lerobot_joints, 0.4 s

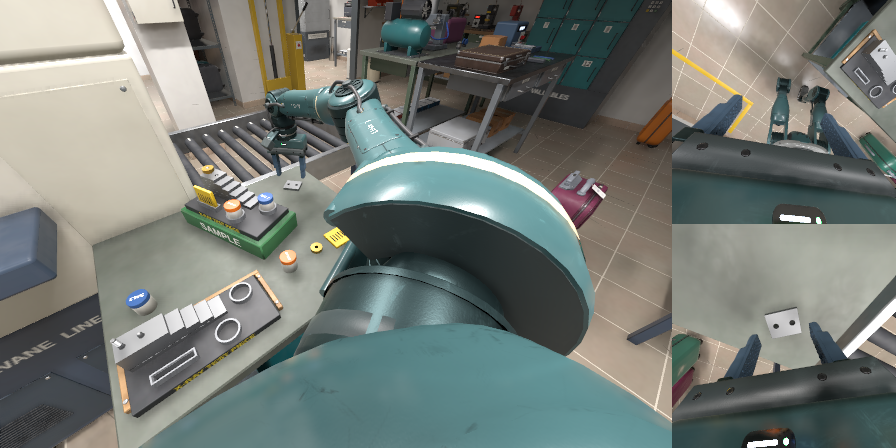R joints 95 61 -116 39 -71 78 51, 477 -632 54, 0 -1 -100, 97 25 0, 68. L joints 131 50 -95 123 -53 97 -105, 307 173 296, 0 0 -100, 0 -100 0, 110. Torso joints 359. Base. Head -65 43. Camera 64 -75 471, 30 -66 -69, -91 -42 0
{"right_j1.pos": 94.8, "right_j2.pos": 61.2, "right_j3.pos": -116.4, "right_j4.pos": 39.4, "right_j5.pos": -71.4, "right_j6.pos": 77.7, "right_j7.pos": 51.1, "right_grip.pos": 62, "left_j1.pos": 131.2, "left_j2.pos": 50.1, "left_j3.pos": -95.3, "left_j4.pos": 123.4, "left_j5.pos": -53.4, "left_j6.pos": 97.5, "left_j7.pos": -105.4, "left_grip.pos": 100, "t1.pos": 358.7, "forward.pos": 0.0, "left.pos": 0.0, "turn_left.pos": 0.0, "pan.pos": -65.3, "tilt.pos": 43.4}

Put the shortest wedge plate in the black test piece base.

{"right_j1.pos": 93.7, "right_j2.pos": 60.8, "right_j3.pos": -116.1, "right_j4.pos": 38.9, "right_j5.pos": -71.0, "right_j6.pos": 77.0, "right_j7.pos": 50.5, "right_grip.pos": 62, "left_j1.pos": 131.2, "left_j2.pos": 50.1, "left_j3.pos": -95.3, "left_j4.pos": 123.4, "left_j5.pos": -53.4, "left_j6.pos": 97.5, "left_j7.pos": -105.4, "left_grip.pos": 100, "t1.pos": 358.6, "forward.pos": 0.1, "left.pos": 0.0, "turn_left.pos": 0.0, "pan.pos": -65.3, "tilt.pos": 43.4}
